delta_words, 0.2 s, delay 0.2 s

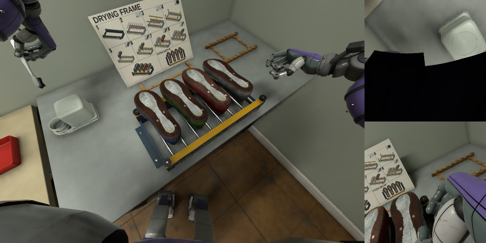R 307 343 383, -82 57 -5, -2 5 100, 13, tips 17 27 107, 17 67 108, 6 44 74, -10 40 66. L -491 271 369, -82 39 -42, -21 -88 -41, 0, tips 16 -38 124, 21 -53 125, 5 -52 124, -12 -50 121. Base. Head 6 63. Camera 535, 0 89 45, 100 0 0

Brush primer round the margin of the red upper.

R right 0t500500500i500500500m500500500r500500500 L right 42 up 11 away 34 tipnear 3 cw 18 tipright 3t502466482i497524487m499507497r501505497 E500500
